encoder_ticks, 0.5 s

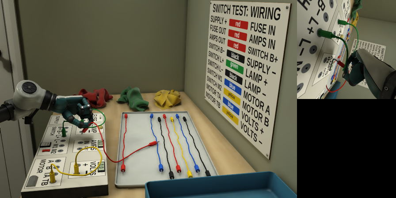R joints -11 29 110 -22 -48 -12, 440 -464 101, 28 -81 -52, 94 33 0, 0, tips 17 38 107, 19 52 108, 6 45 63, -10 43 56, -22 42 51. Torso joints 348. Base. Camera -72 -1278 503, 65 69 -31, 73 -69 0
1924,2382,3300,1794,1505,1909,0,17,38,107,19,52,108,6,45,63,-10,43,56,-22,42,51,348,0,0,2048

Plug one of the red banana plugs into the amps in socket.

1920,2371,3290,1763,1521,1916,0,19,44,104,21,46,104,6,45,63,-11,43,55,-22,42,51,348,0,0,2048
